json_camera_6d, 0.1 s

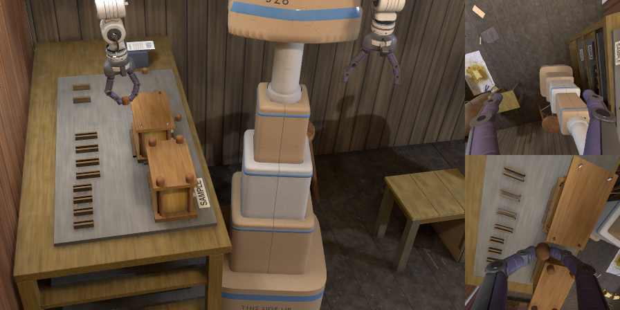R -332 -174 1754, 3 77 64, 88 -32 35, 18, tips 0 -17 146, 0 17 146. L 389 -213 1596, -4 79 61, -100 -4 -2, 126, tips 0 75 146, 0 -74 147. Base. Camera 1205, 4 -79 -61
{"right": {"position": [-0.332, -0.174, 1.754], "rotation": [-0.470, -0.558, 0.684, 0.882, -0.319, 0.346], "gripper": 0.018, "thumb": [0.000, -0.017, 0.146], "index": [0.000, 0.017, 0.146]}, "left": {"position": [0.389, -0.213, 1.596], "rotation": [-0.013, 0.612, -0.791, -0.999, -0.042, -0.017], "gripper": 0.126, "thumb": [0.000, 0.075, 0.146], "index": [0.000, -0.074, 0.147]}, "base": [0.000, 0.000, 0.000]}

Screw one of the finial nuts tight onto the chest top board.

{"right": {"position": [-0.316, -0.186, 1.749], "rotation": [-0.726, -0.420, 0.544, 0.685, -0.503, 0.526], "gripper": 0.003, "thumb": [0.000, -0.005, 0.141], "index": [0.000, -0.002, 0.138]}, "left": {"position": [0.389, -0.213, 1.596], "rotation": [-0.013, 0.611, -0.791, -0.999, -0.043, -0.017], "gripper": 0.126, "thumb": [0.000, 0.075, 0.146], "index": [0.000, -0.074, 0.147]}, "base": [0.000, 0.000, 0.000]}
